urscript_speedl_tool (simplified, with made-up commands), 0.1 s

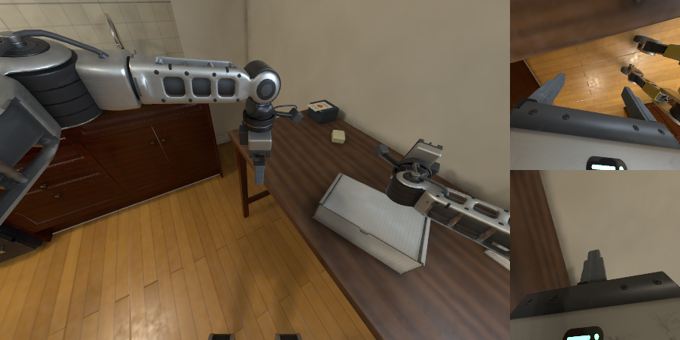R 474 306 391, 66 3 75, 3 -100 1, 0. L 9 320 334, 0 100 2, 2 2 -100, 104. Base. Head 0 46. Camera 494, 0 72 70, 100 0 0

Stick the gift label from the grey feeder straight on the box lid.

right: speedl(in_tool([0.000, 0.000, 0.000, 0.00, 0.00, 0.00]), a=5)
right: rq_move(255)
left: speedl(in_tool([0.000, 0.000, 0.000, 0.00, 0.00, 0.00]), a=5)
left: rq_move(13)
set_base([0.000, 0.000, 0.33])
set_head([0.00, 0.00])
